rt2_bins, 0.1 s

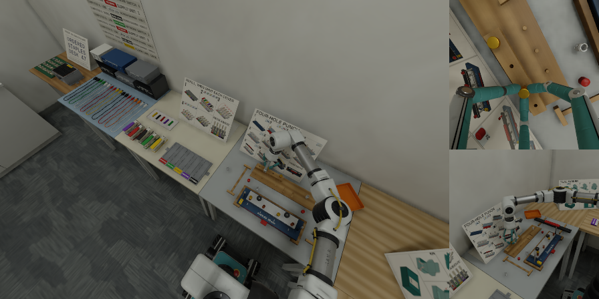R 640 84 58, 0 0 -100, -49 87 0, 11, tips 0 -13 198, 10 6 198, -10 6 198. Base. Camera 95 34 1043, 45 29 -85, 54 -84 0

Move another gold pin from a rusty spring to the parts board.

0 129 128 126 128 128 128 224 128 128 128 128 128 128 128 128 128 128 128 128
